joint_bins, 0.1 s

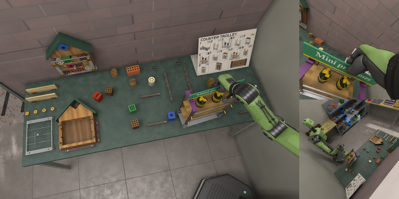R joints 35 28 102 -103 38, 584 -390 454, 10 -5 -99, 69 -72 10, 0, tips 14 40 124, 23 53 125, 6 54 125, -10 37 60. Torso joints 898. Base. Camera 643 170 1381, 20 -33 -92, -86 -52 -1

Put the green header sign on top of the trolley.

127 128 128 130 129 0 128 128 128 128 128 128 128 128 128 128 128 128 128 128 128 128
